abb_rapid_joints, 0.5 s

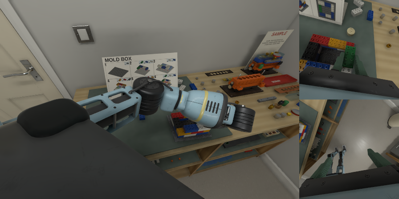R joints 128 68 -87 119 -71 106 -126, 368 -330 331, 0 0 -100, 0 -100 0, 110. L joints 93 -3 -96 67 43 -98 -65, 575 13 91, 48 43 -77, 67 -75 0, 30. Torso joints 482. Base. Head 33 45. Camera 127 44 566, 59 38 -71, 54 -84 0
T_ROB_R: MoveAbsJ [128.4,68.1,-87.0,118.8,-70.6,106.3,-126.2], vmax, fine, tool0;
T_ROB_R: g_MoveTo 110.0;
T_ROB_L: MoveAbsJ [92.8,-3.3,-95.5,67.5,43.2,-97.6,-65.3], vmax, fine, tool0;
T_ROB_L: g_MoveTo 30.2;
Set_torso [481.8];
Set_base [0.0,0.0,0.0];
Set_head [33.0,45.1];

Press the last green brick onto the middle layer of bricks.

T_ROB_L: MoveAbsJ [91.8,-3.7,-96.1,66.6,42.5,-96.7,-64.9], vmax, fine, tool0;
T_ROB_L: g_MoveTo 0.0;
Set_base [0.1,0.0,0.0];
